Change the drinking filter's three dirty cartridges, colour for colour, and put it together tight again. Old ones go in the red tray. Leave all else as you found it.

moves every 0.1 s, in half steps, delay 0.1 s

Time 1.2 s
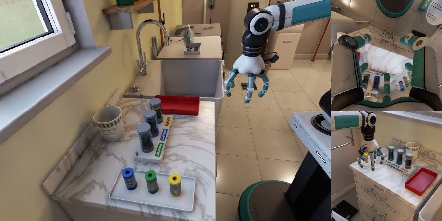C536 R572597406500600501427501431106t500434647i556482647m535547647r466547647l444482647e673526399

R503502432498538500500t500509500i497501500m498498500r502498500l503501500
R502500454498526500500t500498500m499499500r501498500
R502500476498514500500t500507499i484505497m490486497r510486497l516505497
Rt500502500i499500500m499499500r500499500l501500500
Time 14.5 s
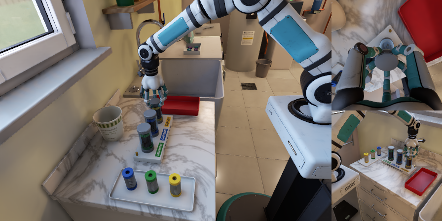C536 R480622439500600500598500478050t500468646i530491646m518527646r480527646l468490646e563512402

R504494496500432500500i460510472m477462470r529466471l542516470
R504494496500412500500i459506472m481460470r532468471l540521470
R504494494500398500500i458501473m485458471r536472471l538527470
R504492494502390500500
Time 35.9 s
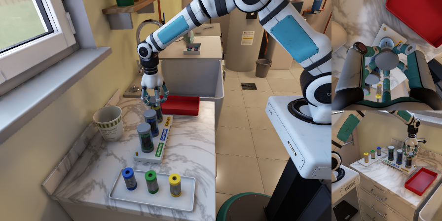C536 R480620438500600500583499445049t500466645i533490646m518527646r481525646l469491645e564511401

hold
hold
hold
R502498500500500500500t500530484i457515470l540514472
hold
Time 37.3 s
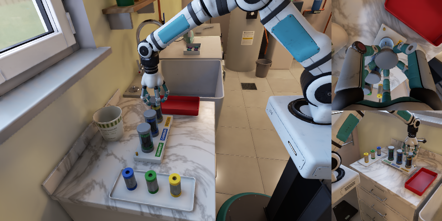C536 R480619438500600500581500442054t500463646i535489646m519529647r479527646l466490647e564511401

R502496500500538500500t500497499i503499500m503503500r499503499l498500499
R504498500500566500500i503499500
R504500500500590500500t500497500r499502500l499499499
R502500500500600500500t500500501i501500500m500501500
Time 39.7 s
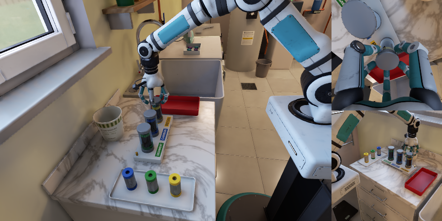C536 R480620438500600500521500598059t500462645i538489646m521532646r479529646l464489645e564511401

R502498500500562502500t500499500m502501500r498503500l498499500
R502498500500522502500t500499501i500499500r498504500l498499501
R502498500500504500500t500498501m502501500l497499501
Rm502501500l498499501
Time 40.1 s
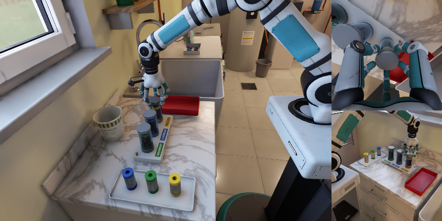C536 R481620438500600500556500583062t500461646i538488646m523533647r477531646l463489646e564511401

Rm500498500r500500501l501499500
R502498500500498500500t500504500i496501500m498496500r502497500l504501500
R502498500500496500500
R502498500500494500500m497496500r503496500l504501500
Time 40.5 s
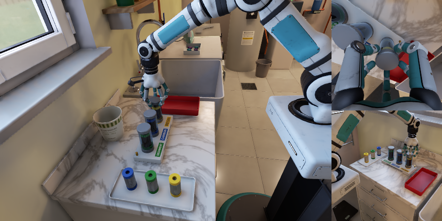C536 R480620438500600500555500583060t500462646i537488646m522531647r478531647l464488646e564511401

R502498500500490500500t500504500i496501500m497496500r503496500l504501500
R504498500500472500500t500504500i501500500m500500499l504501500
R504498500500450500500t500499500m501500499r500499500l504501500
R502498500500424500500t500504498i493502498m495492497r504494497l506502498
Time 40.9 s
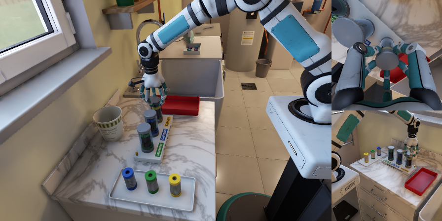C536 R480620438500600500541500591055t500465647i536489646m521530647r480528647l467489647e564511401

R502498500500404500500t500518492i475508489m484477488r515479488l523508488
R502498500500396502500t500529485i461512477m475465476r524468476l536513476
R502496498498394500500t500532482i458513472m474462470r527465471l540515471
R502496498500394500500i459512473m475463471
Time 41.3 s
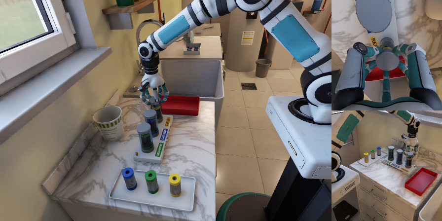C536 R480620438500600500470500595051t500467645i533491645m519528646r480526646l470489645e564511401

R502496498500394500500t500530483i459511473r528467471l539515472
R504494498500394500500m476462471
R504494498500396500500i459510473l539516472
R504496496500396500500
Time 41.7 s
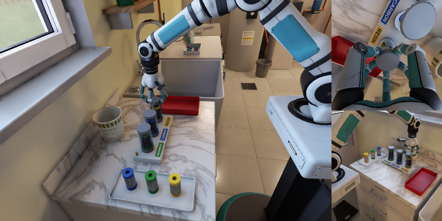C536 R480620439500600500410500544050t500467645i533492645m518529646r479525646l470489645e564511401

R504496496500394500500
R504494496500394498500
R504494496500394498500
R504496496500394500500
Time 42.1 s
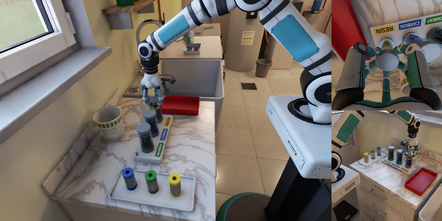C536 R480620439500600500406500466050t500467645i533491645m518529646r479526646l470490645e564511401

R506496496500394500500i459510473m477462471r529468471l539516472
R506494496500394500500
R506496496500394498500
R506496496500394500500
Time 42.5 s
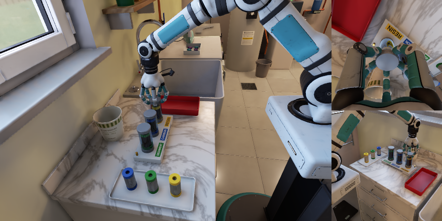C536 R480620439499600500459500409050t500467645i532490645m519528646r480526646l469490645e564511401

R506494496500394500500
R508494498500396500500
R508496498500396500500
R508496498502394500500
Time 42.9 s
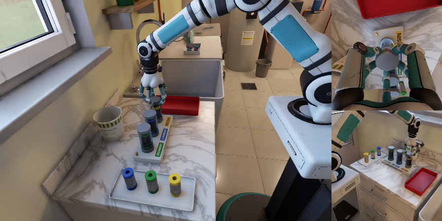C536 R480620438500600500537500407050t500467645i532490645m519528646r481526646l469491645e564511401

R508494498502398500500
R508492500500434500500
R504488500
Ri459513473m474464472l539513473
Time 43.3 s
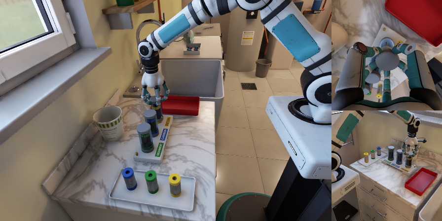C536 R481618438500600500583500444050t500467645i533489645m521527646r482527645l470491645e565510401

R500498500500500500500
hold
hold
R502484500500510500500
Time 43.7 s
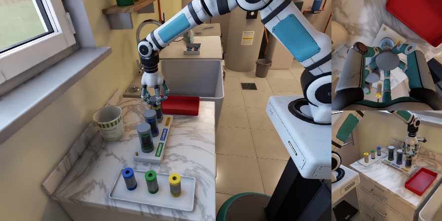C536 R480618438500600500583500444050t500467645i533489646m521527646r482527645l470491645e565510401

R502470500500524500500
R502450500500550500500
R504432500500576500500i459514473m473464472r526466472l539512473
R504418500500590500500
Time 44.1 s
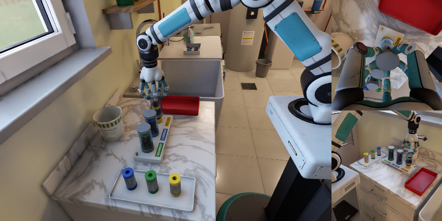C536 R480610438500600500564500423050t500467645i533489646m521527646r482527645l470491645e566509400

R502416500500598500500
R502418500500598500500
R504422500498594500500
R516434500498586500500
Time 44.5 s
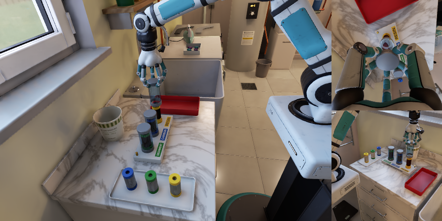C536 R481592438500600500496500400050t500467645i533490646m520528646r481526645l470490645e571504398

R532448498500580500500
R548472498500576498500
R558494496500576498500
R556522496500580500500
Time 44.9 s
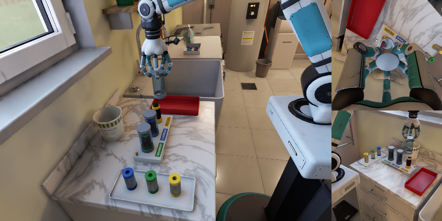C536 R488584438500600500440500420050t500467645i533490646m520528646r481526645l470490645e578500396

R550544498500584500500
R550558498498594500500
R552564498500602500500
R552568498500604500500
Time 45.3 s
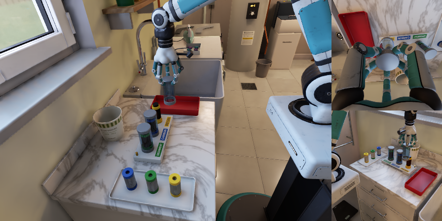C536 R499594437500600500403500477050t500467645i533490646m520528646r481526645l470490645e584496394

R550570496500606500500
R542574496500606500500i459514472m473464471r527467472
R532578498500606500500
R520576500498600500500
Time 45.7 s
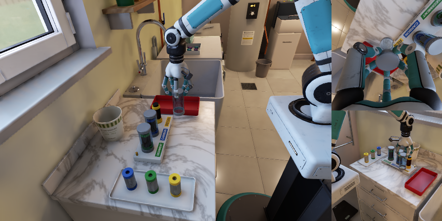C536 R509611436500600500416500554050t500467645i533490645m520528646r481526645l470490645e586495394

R512570500498590500500
R506558500500564500500
R504546500500536500500
R504532498500516500500
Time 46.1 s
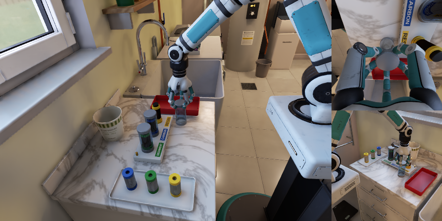C536 R511626436500600500460500591050t500467645i533491645m519528646r481526645l470490645e581498398

R504520500
R502508500
R502502500
hold
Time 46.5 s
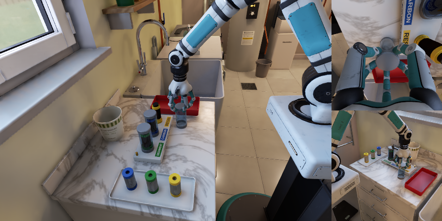C536 R511630436500600500464500593050t500467645i533491645m519528646r481526645l470490645e578500399

hold
R502504500t500517493i475508488m484478488r518480488l524509488
Rt500502499i497501499m498497499r502498499l503501499
Rt500499500i500500501m500500501r500500501l500500501
Ri501500500m500501500r500501500l499500500
R502502500t500500499
Rt500500499m500500499r500500499l500500499
R502498500t500496500i503499500m502503500r498503500l497499500
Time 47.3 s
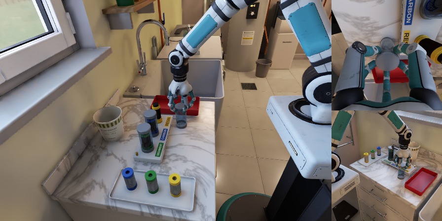C536 R511630436500600500464500593055t500465645i535490646m521530646r479528646l467489646e578500399

R502492500t500490501i508497500m506507500r494509500l490497500
R502476500t500486501i512495500m508509500r492512500l485496500
R500458498500504500500t500491501i508496500r494508500l490497500
R488438492500522500500m503503500
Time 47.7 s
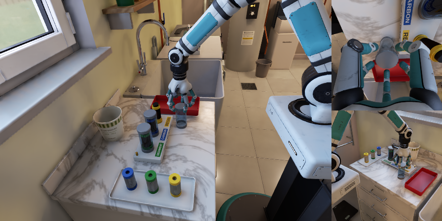C536 R511625436500600500465500594078t500452646i545486646m527538646r472538646l455486646e581499398

R474426484500544500500
R460436476500568500500
R452456468500584500500
R450476466500590500500
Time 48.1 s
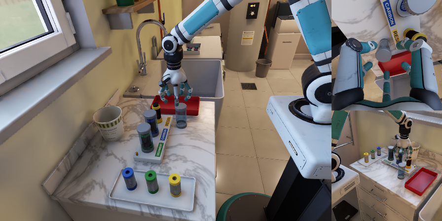C536 R502612431500600500512500599080t500452646i546485646m528539646r472539646l455485646e582497394

R450490468500590500500
R448496468500590500500
R448498466500592502500
R448498466500594502500
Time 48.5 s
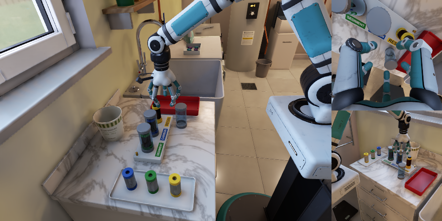C536 R491611424501600500566499575080t500452646i546485646m528539646r472539646l455485646e576500393

R448498466500594500500
R448500466500594500500
R454500472500580502500
R468498480500560502500
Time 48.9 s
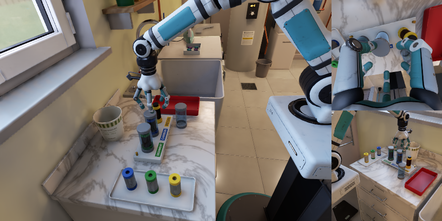C536 R479611417501600500599499514080t500452646i546485646m528539646r472539646l455485646e569504392

R484498488500536502500
R496498496
hold
hold
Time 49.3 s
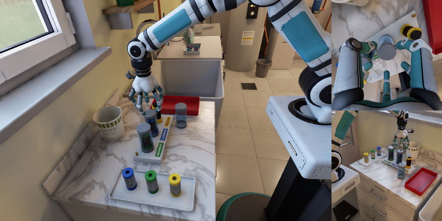C536 R476611414500600500600500492080t500452646i546485646m528539646r472539646l455485646e566506391

hold
R502500502
R502510502t500503500i497501500m498497500r502498500l503501500
R502522502t500504500i496501500m497496500r503497500l504501500
R502536502t500504500
R502542502t500504500i496501500m497496500r502497500l504501500
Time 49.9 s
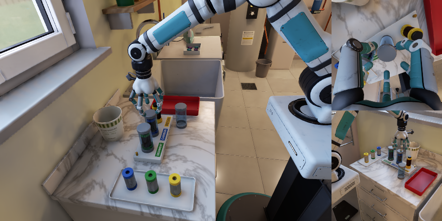C536 R475614415500600500600500492076t500454646i544486646m527537646r473537646l457486646e565507391

R502534500t500504500i496501500m497496500r502497500
R502522500t500504500i496501500r502497500l503501500
R502508500t500504500i496501500m497496500r502497500l503501500
Rt500504500i496501500r502497500l503501500
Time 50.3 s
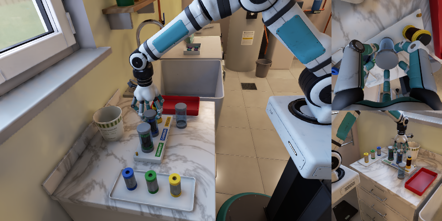C536 R475621415500600500600500492066t500459646i539487646m523532646r475534646l460487646e562510392

Rt500504501i496502501m498497501r502497501l503501501
Rt500504501i496502501m498497501r502497501l503501501
R502498502498502500500t500504500i496502500m497496500r502497500l504501500
Rt500506500i495502500m499499500r503496500l505502500
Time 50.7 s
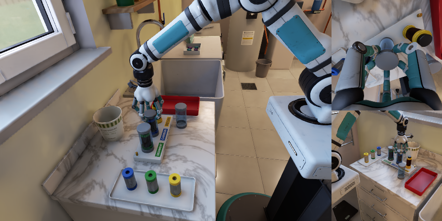C536 R475622415500600500600500492058t500464647i535489647m521529647r478531647l463488647e562510392

R502500500500500500500t500501500i499500500r503495500l505502500
Rr503496500l504502500
R504500500t500508497i490503496m494490496r505492497l508502497
Rt500522490i472509486m483476486r515479487l524508488
